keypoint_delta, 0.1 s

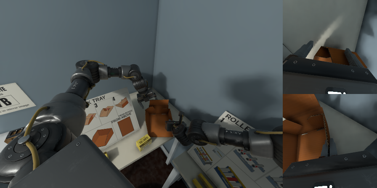R 201 559 423, 2 58 81, 100 0 -3, 3. L 64 515 542, 37 93 5, 92 -37 11, 104. Base. Head 38 38. Camera 607, 0 61 79, 100 0 0

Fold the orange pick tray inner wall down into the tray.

R501503522504530475495530475 L504513483487504512508497497 B500500500
